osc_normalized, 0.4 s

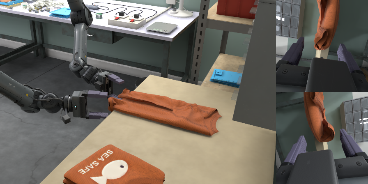R 458 -71 753, 93 37 1, -1 0 100, 83. L 459 59 753, 92 -38 0, 0 0 -100, 83. Base. Camera 964 -964 1366, -34 81 -47, 92 40 4

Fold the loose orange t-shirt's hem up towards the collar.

[0.118, 0.034, 0.000, -0.005, 0.010, 0.001, -0.70, 0.122, -0.033, 0.001, 0.001, -0.002, -0.013, -0.70, 0.000, 0.000, 0.000]
